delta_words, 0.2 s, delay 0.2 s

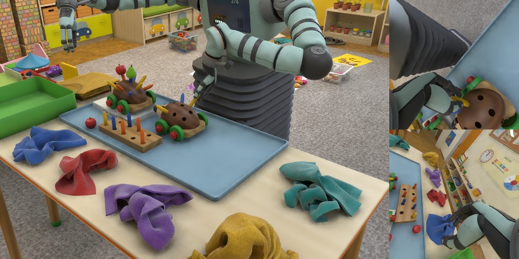R -384 343 1187, 1 100 0, -2 0 -100, 32, tips 13 17 105, 20 61 105, 5 62 106. L 5 501 1152, -60 72 -35, -29 -61 -74, 6, tips 12 -30 104, 20 -47 105, 5 -49 105. Base. Camera 609, 0 47 88, 100 1 0

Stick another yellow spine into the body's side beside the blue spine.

R right 0 tipaway 0 close 1t500500500i500499500m500500500 L left 9 down 11 near 6 tipaway 0 close 6t501497499i500501500m500502499 B500500500
